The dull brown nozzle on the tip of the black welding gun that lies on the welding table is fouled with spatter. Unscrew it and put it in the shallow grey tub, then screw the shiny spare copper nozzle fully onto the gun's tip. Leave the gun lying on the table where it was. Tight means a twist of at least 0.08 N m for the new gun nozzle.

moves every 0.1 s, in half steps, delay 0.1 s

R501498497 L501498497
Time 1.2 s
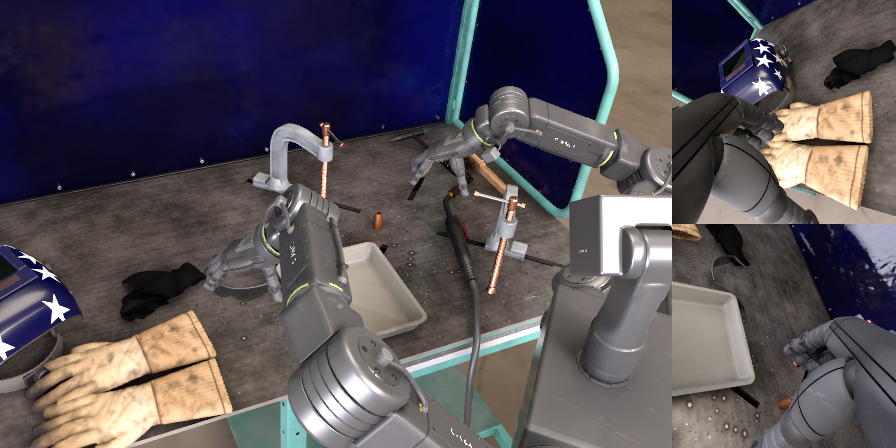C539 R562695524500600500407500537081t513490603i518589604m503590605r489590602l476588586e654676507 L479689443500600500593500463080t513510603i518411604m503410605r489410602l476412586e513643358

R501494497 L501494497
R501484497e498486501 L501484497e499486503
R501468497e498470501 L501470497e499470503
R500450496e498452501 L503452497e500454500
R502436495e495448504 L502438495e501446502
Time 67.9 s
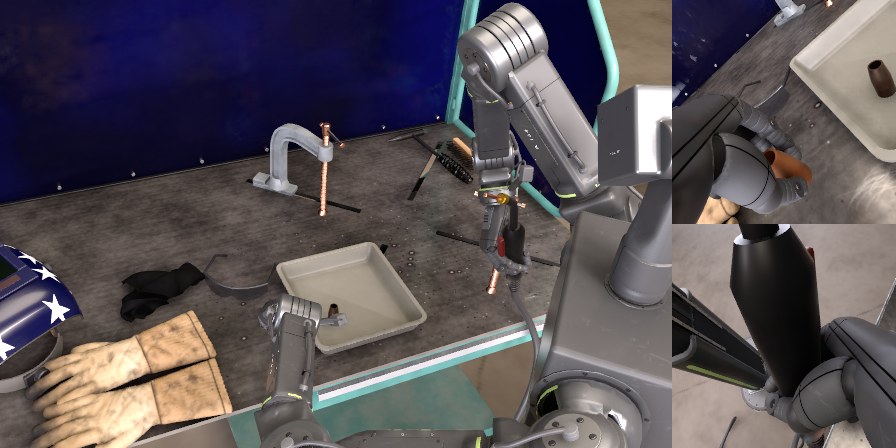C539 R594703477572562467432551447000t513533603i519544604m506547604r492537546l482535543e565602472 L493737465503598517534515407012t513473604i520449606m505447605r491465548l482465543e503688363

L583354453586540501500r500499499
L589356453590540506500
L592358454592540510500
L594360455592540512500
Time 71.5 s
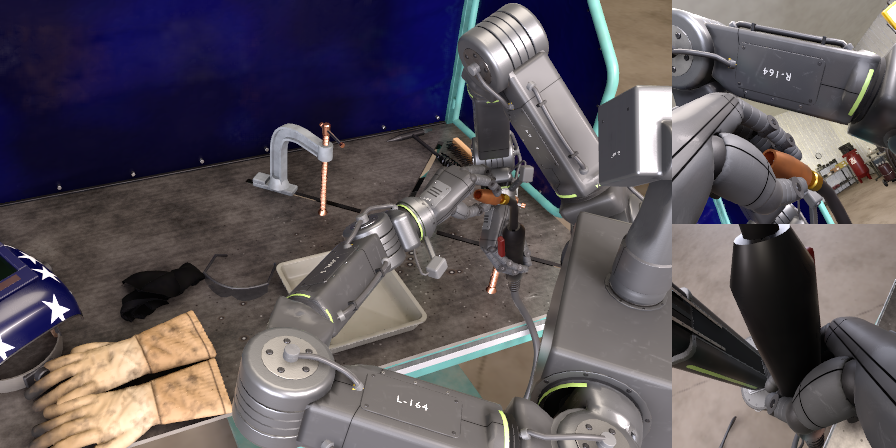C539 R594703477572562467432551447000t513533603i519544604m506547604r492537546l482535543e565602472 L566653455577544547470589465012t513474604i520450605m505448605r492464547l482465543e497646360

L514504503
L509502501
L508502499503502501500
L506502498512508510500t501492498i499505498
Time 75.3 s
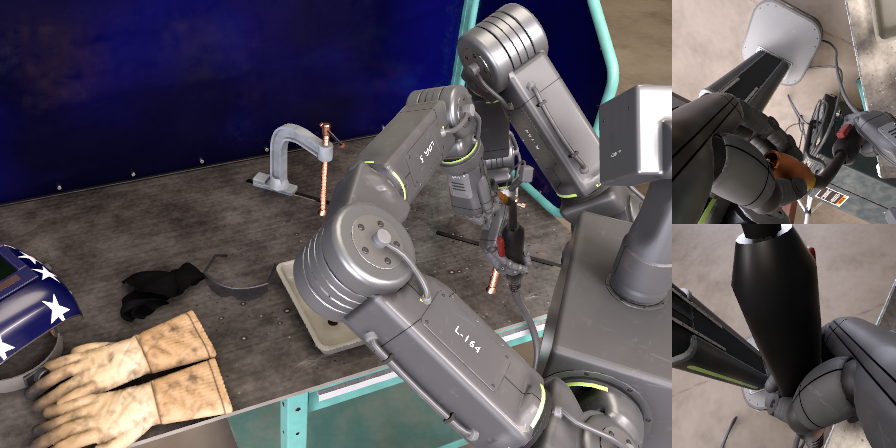C539 R594703477572561467432551447000t513533603i519544603m506547604r492537546l482535543e565602472 L567653457570545555517414547011t512473604i521451605m505448605r492464547l482465543e513617375

L502496495586552568500
L502496495585554566500
L504496494583556567500
L502496495583558565500
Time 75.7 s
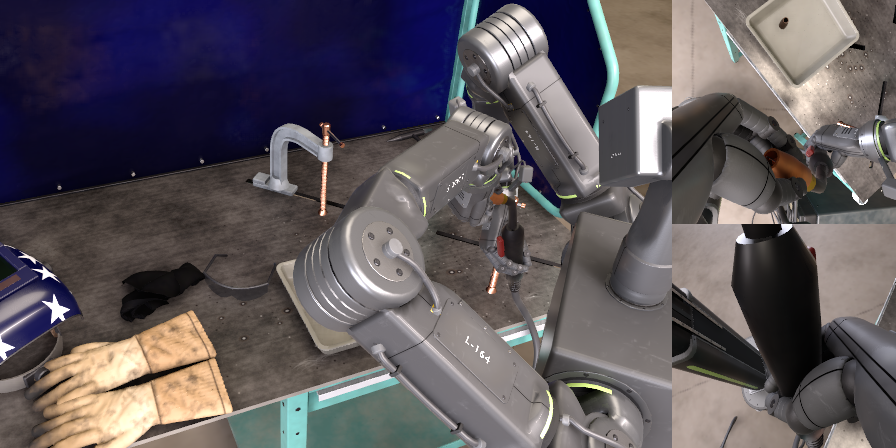C539 R594703477572561467432551447000t513533603i519543603m506547604r492537546l482535543e565602471 L567653457570545555557418494011t512473604i521451605m505448605r492464547l482465543e514612367

L502496495583560565500e481508456
Rt500518492i499495498m498482487 L502496495584560562500
L502498495584562562500
L503498492585562560500t502489497
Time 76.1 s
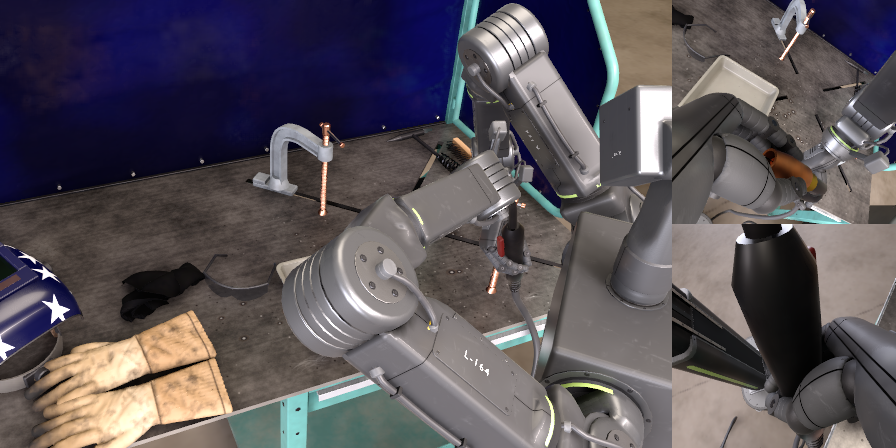C539 R594703477572561467432551447000t513533602i519543603m506547604r492537546l482535543e565602472 L567653457572546552569458442011t512473604i521451606m505448605r492464547l482465543e512612359

L502500493587562559500
Rm498483488 L502500493580556553500
L500500496568544545500e445630495
Rm498482487 L500500496548530531500t501490497
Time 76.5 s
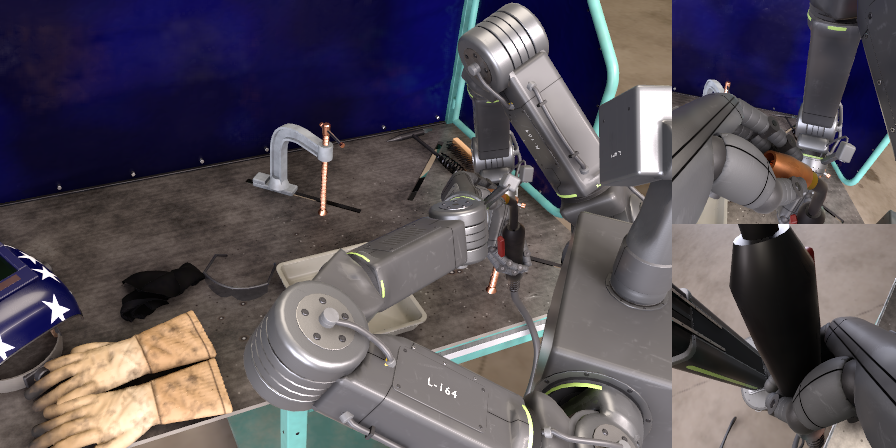C539 R594703477572562467432551447000t513533602i519544603m506547604r492537546l482535543e565602472 L568653457574547548549512414011t512473604i521451606m505448605r492464547l482465543e503626356

hold
L500500496513506506500t501492498i498506498m501504499
Lt501493498i498505498m501503499r500500501
Ll500500501
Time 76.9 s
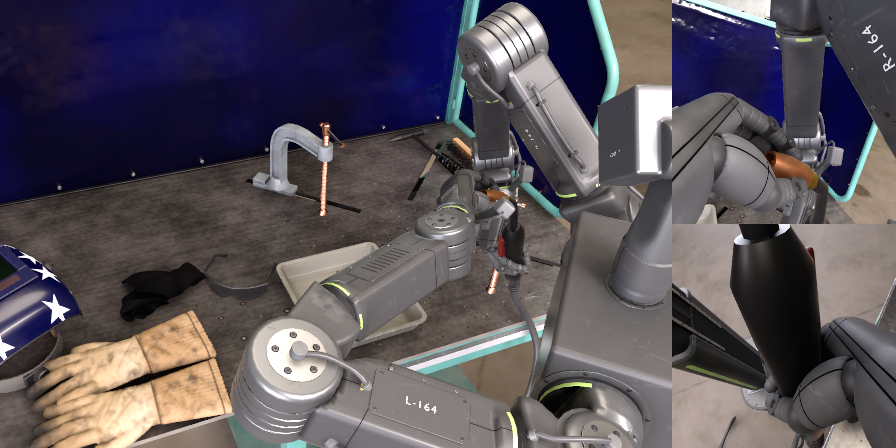C539 R594703477572562467432551447000t513533602i519544603m506547604r492537546l482535543e565602472 L568653456574547549538531413011t512474605i520451606m505448605r492464547l482465543e498638356

Lt501493498i499504498
Lt501494499i500503499m500502499
L501498497t500498500i500501500m500501500
R501496497501498502500 Lt500501500i500499500m500499500l500500499
Lt500501500m500499500
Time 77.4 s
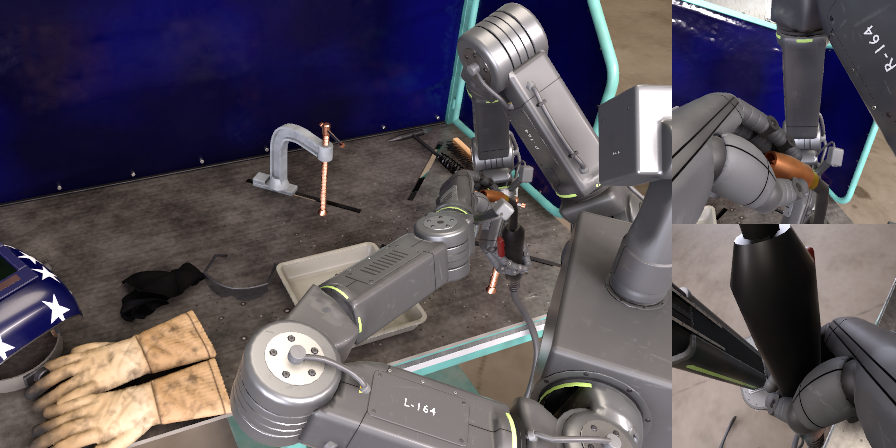C539 R594703477572562467432551447000t513533602i519544603m506547604r492537546l482535543e565602472 L568653456574546549538531413013t512475605i520450606m505448606r492464548l481465544e498639356

Lt500502500i499498500m500498500
Lt500502500i500497500m500497500
Lt500505500i500493500m500495500r500501501l500500501
Lt500508500i500489500m500492500r500502503
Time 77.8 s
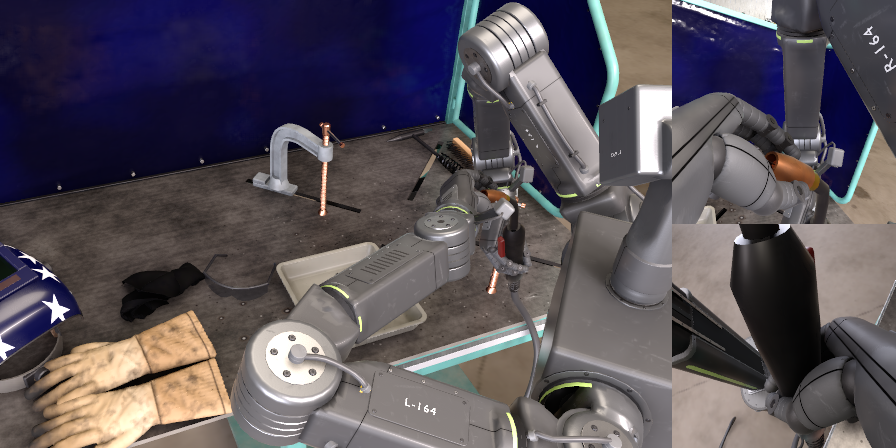C539 R594703477571562467432551447000t513533602i519544603m506547604r492537546l482535543e565602472 L568653456574546549538531413019t512477605i520447605m505445606r492464548l481465543e498639356

Lr500501502l501502504
Lt500503500i500495500r500502503l501503504
Li500499500r500501504l501501504
Lr500500504l500500503
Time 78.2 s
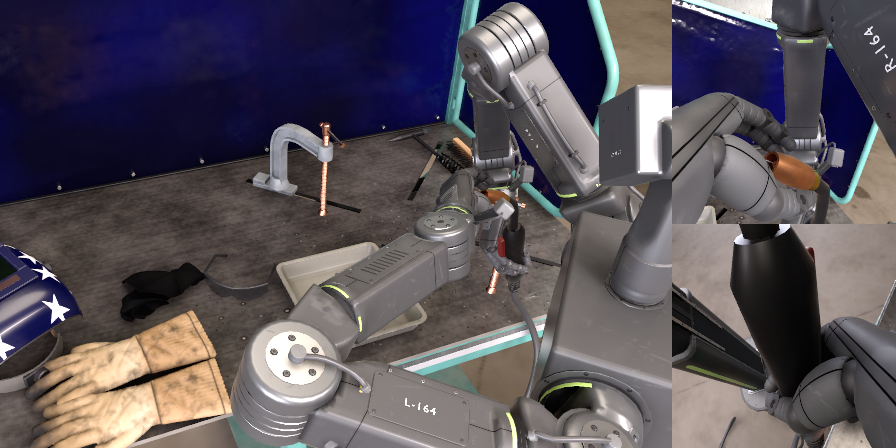C539 R594703477571562467432551447000t513533602i519544603m506547604r492537546l482535543e565602472 L568653456574546549538531413034t512484605i520437605m505438606r492467551l482468547e498639356

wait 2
Lr500500501l500500501
hold
L501500497497500499500
L501500497483490489500
